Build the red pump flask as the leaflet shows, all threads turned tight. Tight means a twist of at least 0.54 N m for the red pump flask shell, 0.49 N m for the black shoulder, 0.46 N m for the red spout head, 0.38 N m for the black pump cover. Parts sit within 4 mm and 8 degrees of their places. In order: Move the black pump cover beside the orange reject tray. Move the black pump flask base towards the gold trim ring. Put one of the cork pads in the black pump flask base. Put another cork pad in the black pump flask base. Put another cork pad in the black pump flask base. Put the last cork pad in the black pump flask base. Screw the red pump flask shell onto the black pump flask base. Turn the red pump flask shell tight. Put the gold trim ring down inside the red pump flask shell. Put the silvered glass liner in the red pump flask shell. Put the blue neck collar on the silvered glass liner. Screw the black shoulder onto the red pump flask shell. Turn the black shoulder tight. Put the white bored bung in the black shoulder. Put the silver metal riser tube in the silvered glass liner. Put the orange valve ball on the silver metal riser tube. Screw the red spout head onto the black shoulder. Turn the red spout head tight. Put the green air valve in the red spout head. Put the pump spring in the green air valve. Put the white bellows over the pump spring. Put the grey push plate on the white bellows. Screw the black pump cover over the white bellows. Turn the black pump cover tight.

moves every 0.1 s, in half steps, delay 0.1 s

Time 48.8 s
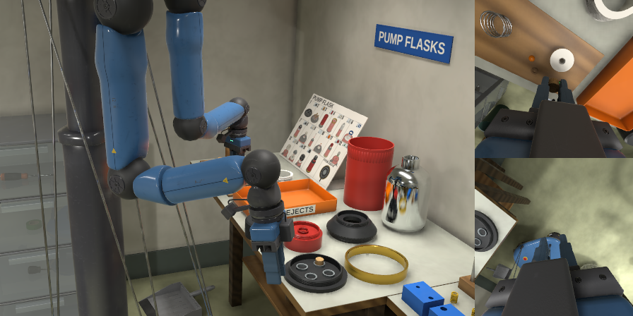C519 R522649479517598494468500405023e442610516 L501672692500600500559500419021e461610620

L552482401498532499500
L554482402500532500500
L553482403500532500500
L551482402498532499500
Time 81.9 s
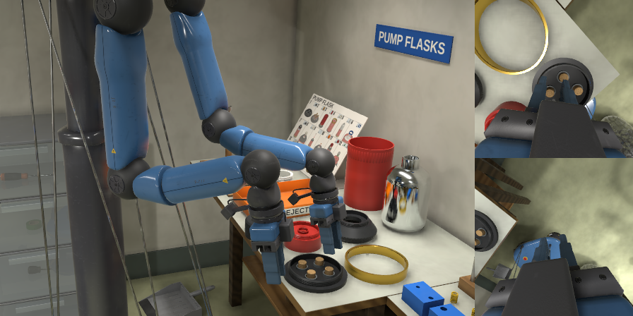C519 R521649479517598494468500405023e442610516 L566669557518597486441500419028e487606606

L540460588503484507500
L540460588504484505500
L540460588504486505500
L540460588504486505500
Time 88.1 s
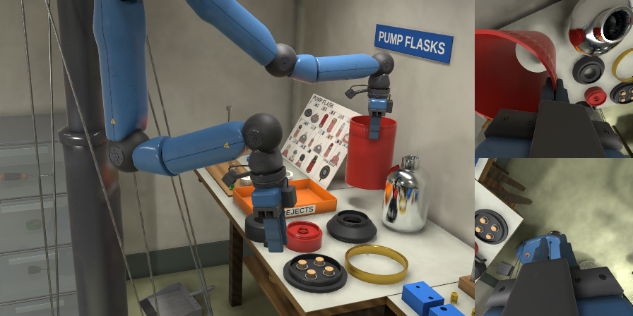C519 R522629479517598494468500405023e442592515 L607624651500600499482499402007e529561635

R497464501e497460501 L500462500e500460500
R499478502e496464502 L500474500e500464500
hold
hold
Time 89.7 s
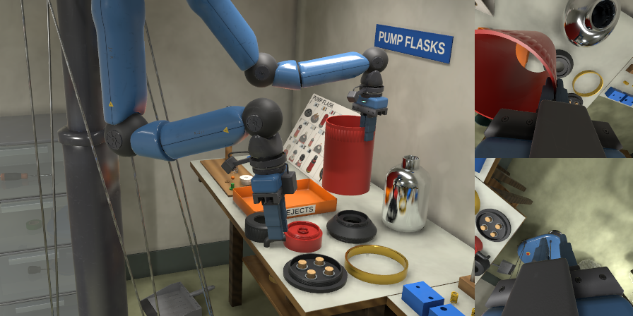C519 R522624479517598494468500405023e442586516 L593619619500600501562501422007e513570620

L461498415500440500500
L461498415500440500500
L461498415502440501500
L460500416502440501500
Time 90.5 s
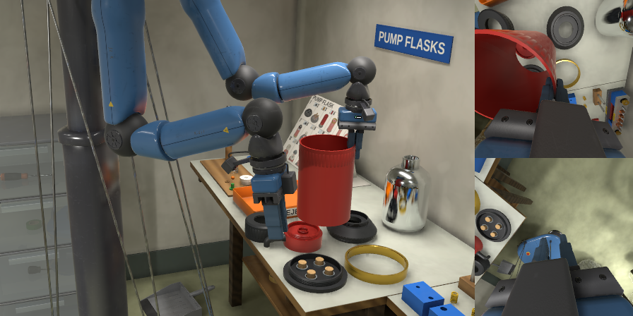C519 R521624479517598494468500405023e442586516 L576622582501600500600499503007e501576607

L465536424501436503500
R500500500 L466540425499438502500
L468542431500442500500
L474536444500450500500
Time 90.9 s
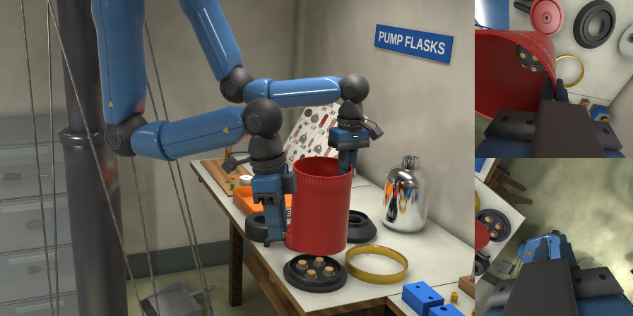C519 R522625479517598494468500405023e442586516 L569631565500600501587499548007e498576602

L480526457499462502500
L489512477499480502500
hold
hold
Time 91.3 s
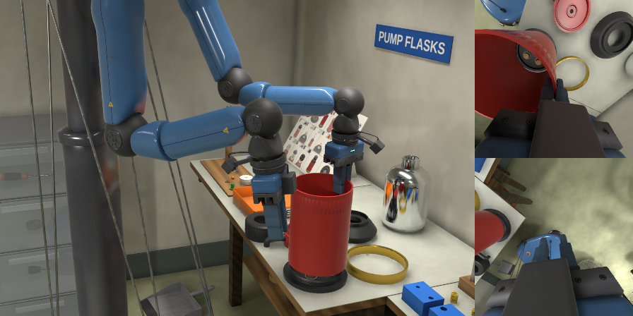C519 R522625479517598494468500405023e442586516 L566635559500600501578499563007e497576600

hold
L500498500497500501500
hold
L498500499497500505500
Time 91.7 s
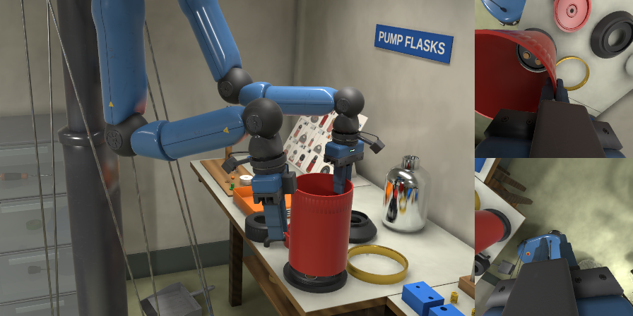C519 R522625479517598494468500405023e442586516 L566635559500600500578500563007e497576600

L498502499496500507500
L500504500
L499508502
L499508502
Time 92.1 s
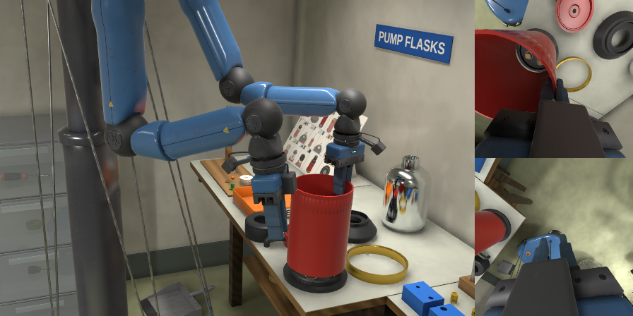C519 R522625479517598494468500405023e442586516 L566636559498600499577503563007e498575600

L499510502
L500508500
L498508499
L498508499
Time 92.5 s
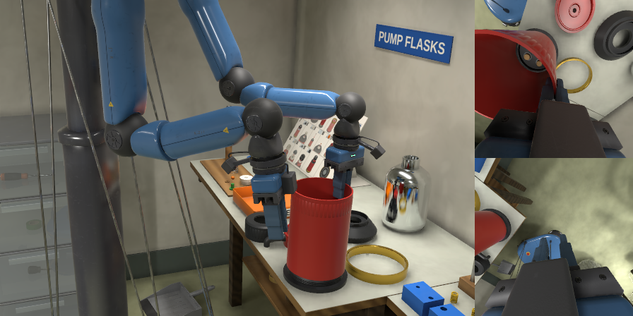C519 R522625479517598494468500405023e442586516 L566639559498600499577503563007e498575600

L500510500
L500508500497500501500
L500508500
L497508501
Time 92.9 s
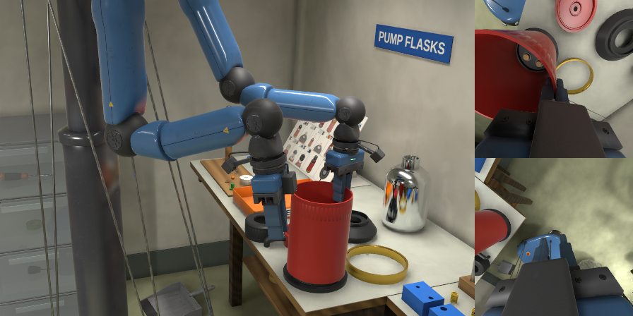C519 R522625479517598494468500405023e442586516 L566641559498600498577503563007e498575600

L498508499
L498504499
hold
L500498500
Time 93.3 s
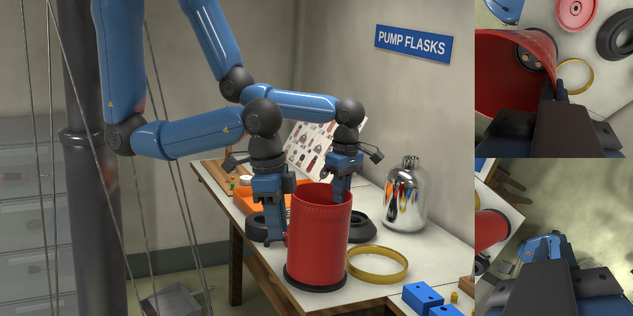C519 R521624479517598494468500405023e442586516 L566642559498600498578503563007e498575600

hold
hold
hold
hold
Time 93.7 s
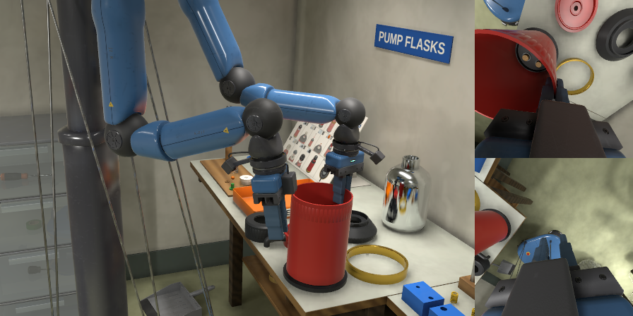C519 R522625479517598494468500405023e442586516 L566642559498600498577503563007e499575600

hold
L500502496500508500500
L506504487500524500500
L513506480500536500500
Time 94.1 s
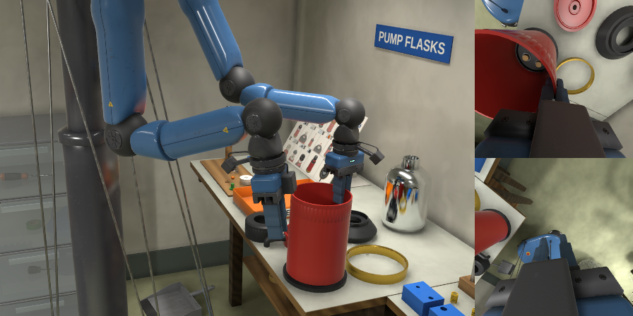C519 R521624479517598494468500405023e442586516 L567642558498600499584502554007e499575599

L514506478500538500500
L509508477500538500500
L508508476500540500500
L506508475500540500500
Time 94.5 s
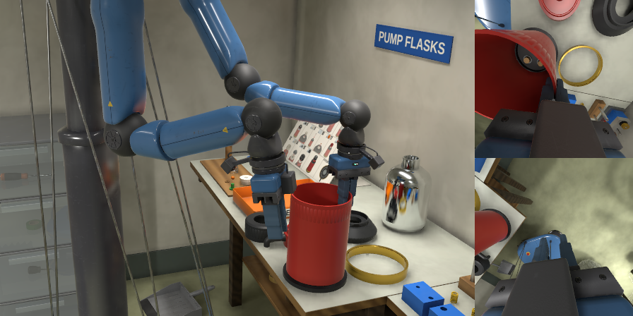C519 R521624479517598494468500405023e442586516 L569642553499600499597501526007e503572595

L506508475500538500500
L503508476501538498500
L501508475501538498500
L499508476500538500500
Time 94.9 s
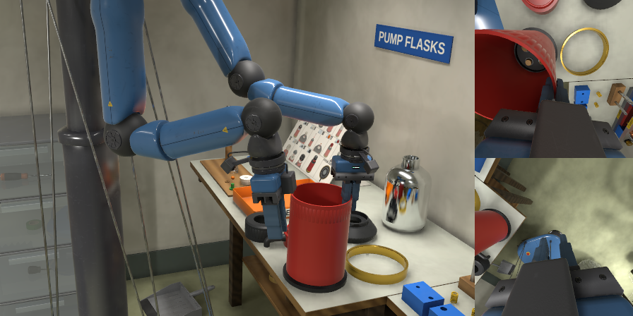C519 R521624479517598494468500405023e442586516 L570642547500600500600500498007e505569592

L497508475500538500500
L494506475500540500500
L494506475500540500500
L491506476500538500500
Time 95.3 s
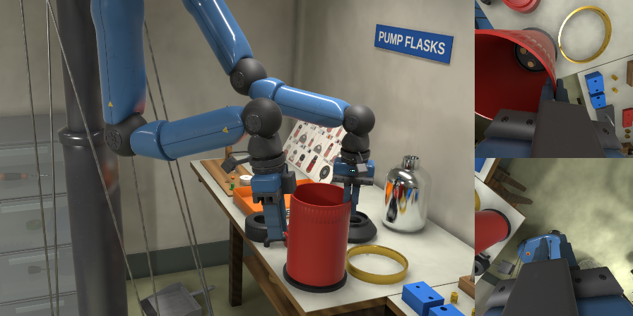C519 R521624479517598494468500405023e442586516 L569642542500600500595500468007e506567589

L489508477500538500500
L489508477500540500500
L486508477500540500500
L485506479500538500500
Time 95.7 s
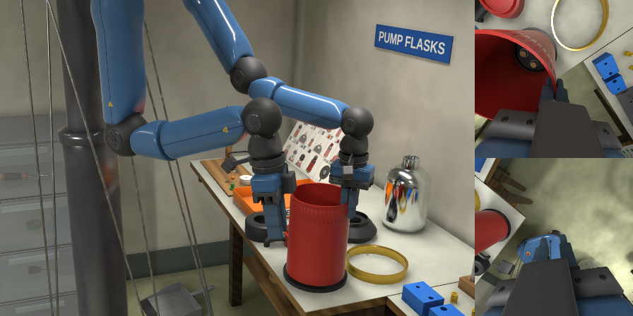C519 R521624479517598494468500405023e442586516 L567642538500600500582500442007e506566586

L484508481500538500500
L481508481500538500500
L478508482500538500500
L477508484500540500500
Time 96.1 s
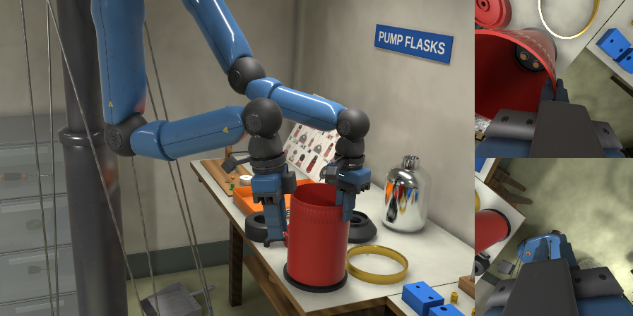C519 R521624479517598494468500405023e442586516 L563642534500600500561500421007e504566585

L476508485499540502500
L477506488499538502500
L474506489500538500500
L473506490500538500500
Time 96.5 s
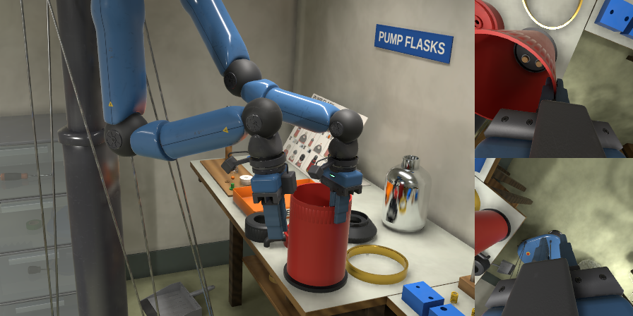C519 R521624479517598494468500405023e442586516 L558642531500600500536500407007e501568585

L474506493499538502500
L473506495499538502500
L470506495500540500500
L471506498500540500500
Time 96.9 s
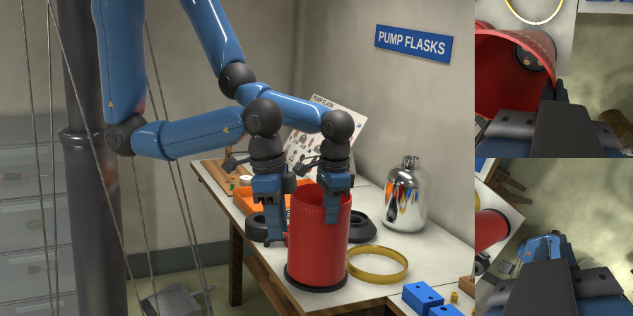C519 R522624479517598494468500405023e442586516 L554642530500600500510500401007e498570586

L472506499499538502500
L473508502499538502500
L472508504500538500500
L471508505500538500500
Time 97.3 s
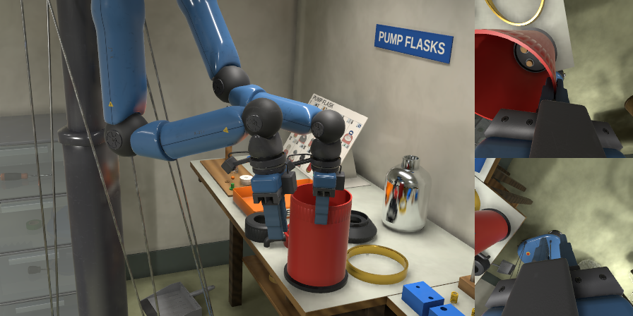C519 R521624479517598494468500405023e442586516 L549642530500600500482500402007e494573588

L471508508500540500500
L472508511499540502500
L474508512499538502500
L474506515500538500500
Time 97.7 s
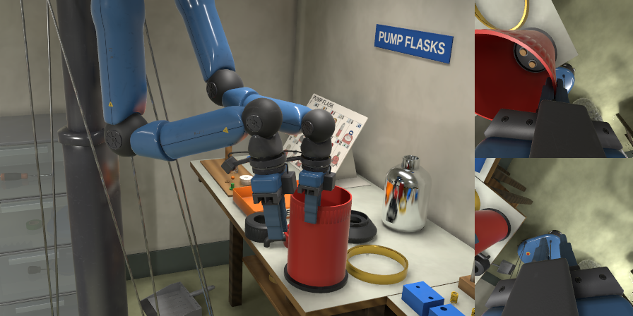C519 R521625479517598494468500405023e442586516 L544642532500600500453499411007e490576591

L474506515500538500500
L476508516500538500500
L478508520499538502500
L480506521499540502500
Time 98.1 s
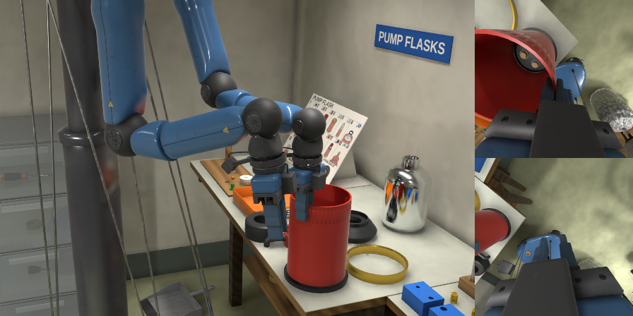C519 R521624479517598494468500405023e442586516 L539642535500600500430500429007e486578595

L481506523500538500500
L483506524500538500500
L484508526500538500500
L487508525499538502500
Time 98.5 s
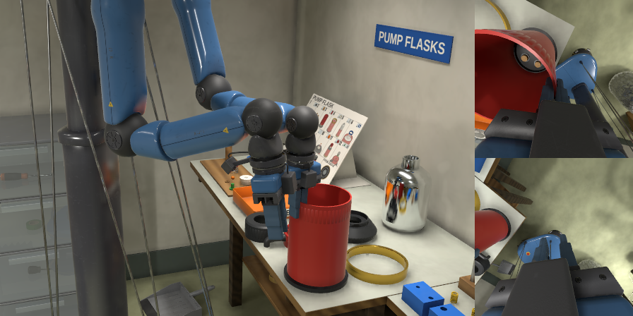C519 R521624479517598494468500405023e442586516 L536642540500600500410500456007e482581599

L489506526499538502500
L490506527500538500500
L492508528500538500500
L494506529499538502500
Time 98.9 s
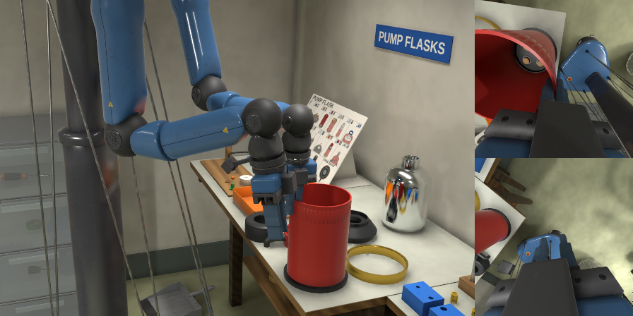C519 R521625479517598494468500405023e442586516 L534642545500600500402500480007e479582603

L494506529499538502500
L497508528500538500500
L499508528500538500500
L504506528499538502500
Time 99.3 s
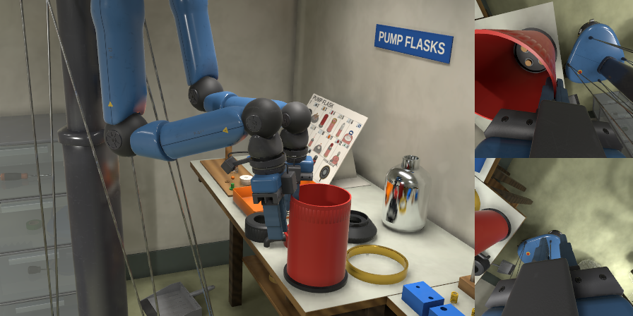C519 R521624479517598494468500405023e442586516 L534642550500600499400500509007e477583606

L504506528501538503500
L505508526502538501500
L506506528500538500500
L509506527500538500500
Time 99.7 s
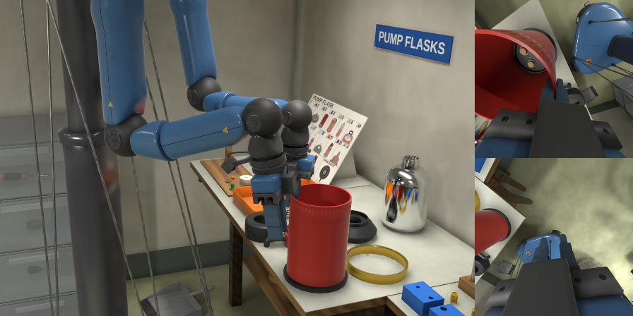C519 R521625479517598494468500405023e442586516 L536642556500600499409500541007e476584609

L512508526500538500500
L509506520502530501500
L504506512502514501500
hold
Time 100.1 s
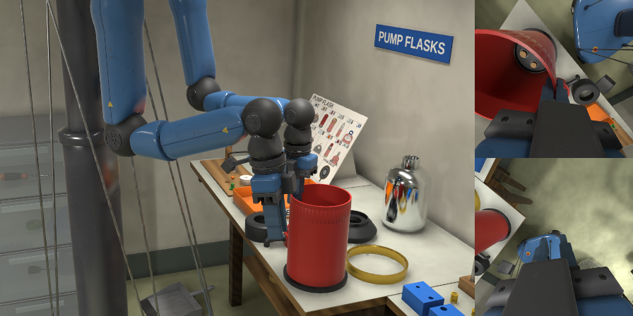C519 R521624479517598494468500405023e442586516 L537642558500600499418500557007e476584610

hold
hold
L500498500499500502500
hold
hold
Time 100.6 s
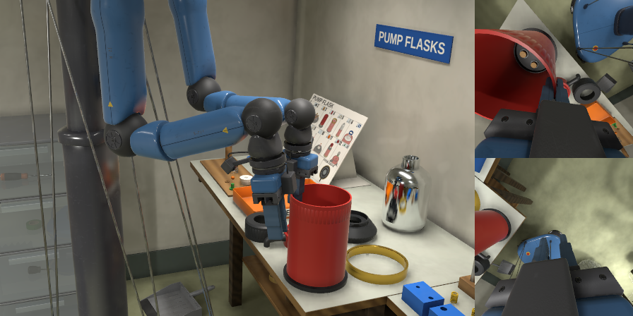C519 R521625479517598494468500405023e442586516 L537642558499600499418500557007e476584610

hold
L500498500
hold
hold
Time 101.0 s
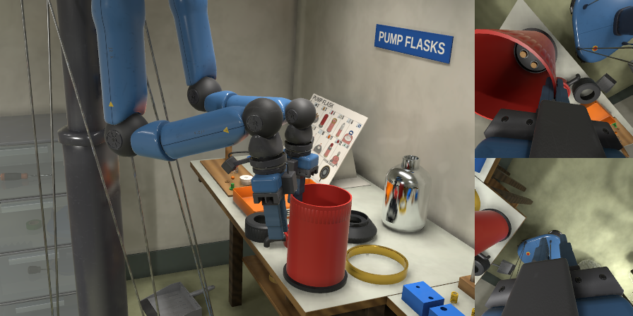C519 R522624479517598494468500405023e442586516 L537642558499600499418500557007e476584609

hold
hold
L498500499500500500523
hold
hold
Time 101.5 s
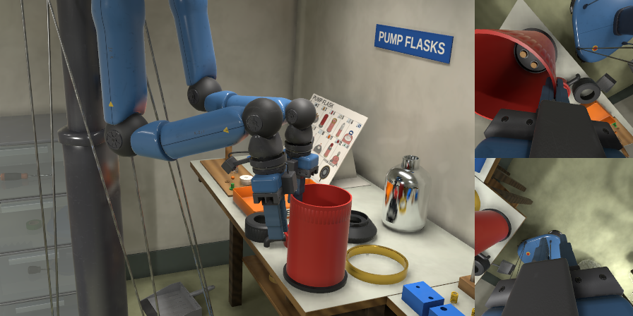C519 R522624479517598494468500405023e442586516 L537642558500600500418500557012e476584609

hold
hold
hold
L501488503
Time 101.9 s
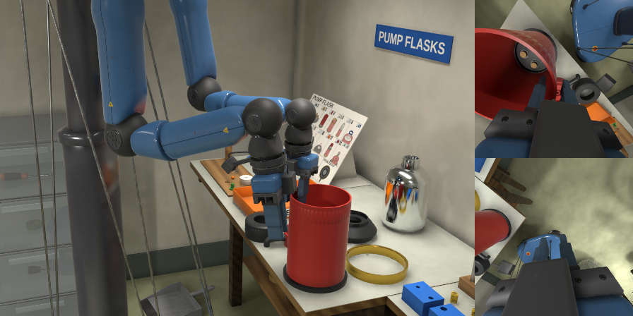C519 R522625479517598494468500405023e442586516 L537642558499600499418500557030e476584609

L500470504501498498500
L498452503
L499440502
L506446501500484500506
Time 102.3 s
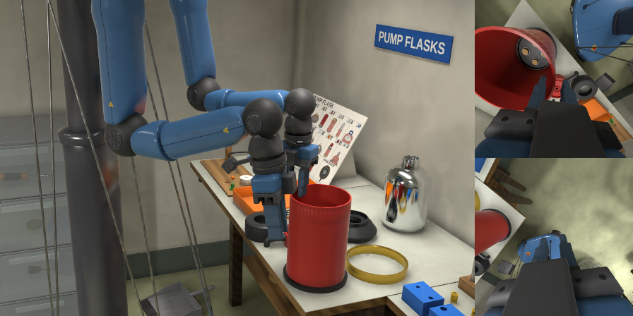C519 R521624479517598494468500405023e442586516 L537633559500600500417500556030e476584610

L513468501500452500500
L516488501502428501512
L519498500502416501500
L519500500500412500509
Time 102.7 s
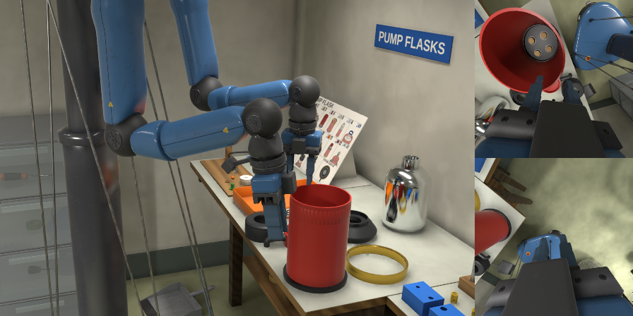C519 R522625479517598494468500405023e442586516 L540629559500600500401500511042e479583608

L519502500500412500500
L521504501500412500506
L521504501500412500500
L521504501500412500507
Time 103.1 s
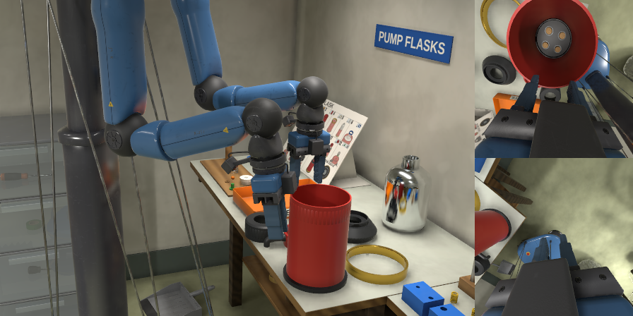C519 R521624479517598494468500405023e442586516 L545629559500600500415500447056e482582606

L521502501500412500500
L521502501500412500507
L521504501500412500500
L521504501500412500507
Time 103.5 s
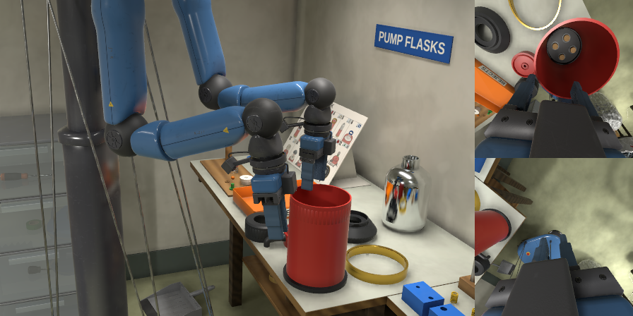C519 R522625479517598494468500405023e442586516 L550630559499600500474500403076e485581605

L521502501500412500500
L520502503500412500506
L521504501500412500500
L521504501501412498507
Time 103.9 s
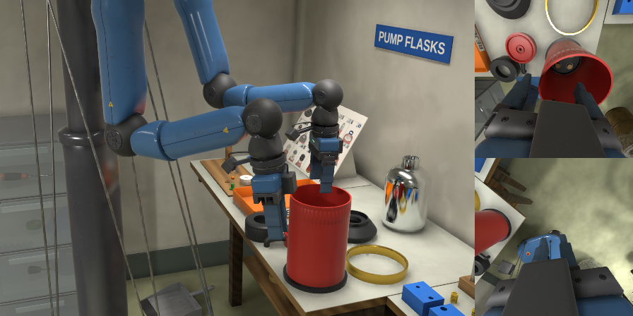C519 R522625479517598494468500405023e442586516 L554631560499600500532500405083e488580604

L521502501501412498500
L518502502500418500504
L514502500500432500500
L510502499498454499500
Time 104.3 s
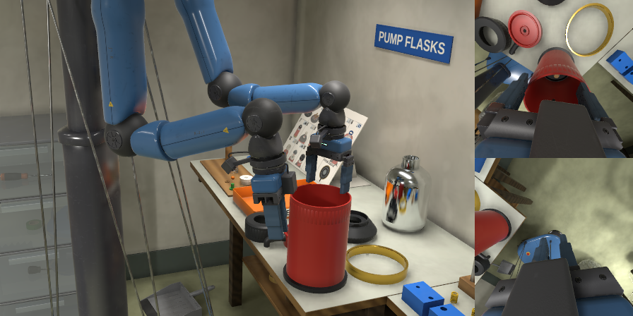C519 R522625479517598494468500405023e442586516 L558632560500600500580500440094e491579603

L504500500498480499500
L499500502500496500500
L499500502
L500500500
L499504497
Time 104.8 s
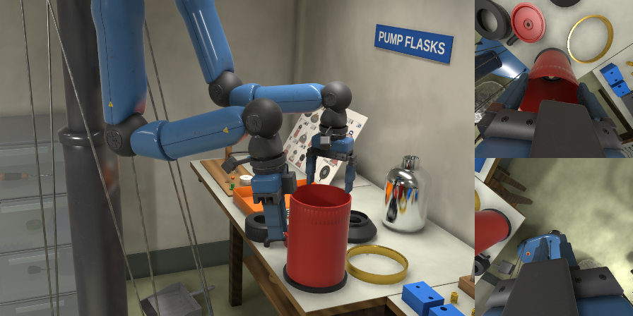C519 R521624479517598494468500405023e442586516 L559632560500600500585500447094e491579603

L498514496
L498520496
L497524498
L500526496500508500500
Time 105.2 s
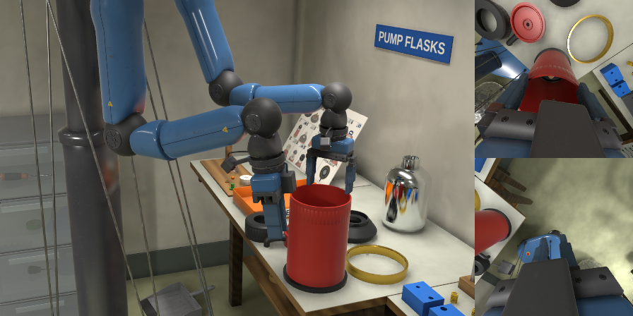C519 R521624479517598494468500405023e442585516 L559632560500600500585500447094e492578602

L507528493500524500500
L509530489499536502500
L510530487499540502500
L508532486499540502500
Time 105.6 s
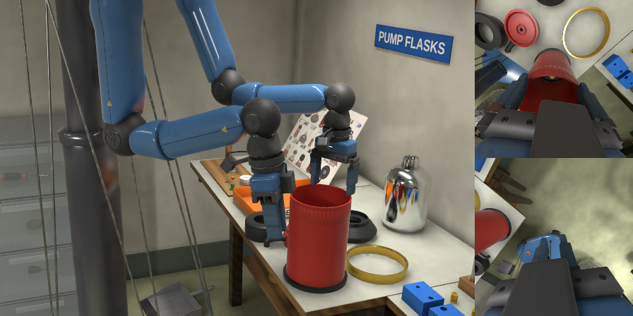C519 R521624479517598494468500405023e442586516 L561632558500600500571500429094e494577600

L507532485499540502500
L505532484499540502500
L502530485499538502500
L501532484499538502500
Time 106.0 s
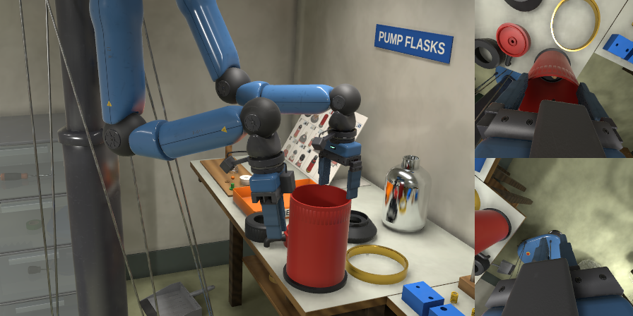C519 R521624479517598494468500405023e442586516 L564632554500600500544500410094e497575598

L501532484499540502500
L499532483499540502500
L496532483499540502500
L496532483499540502500
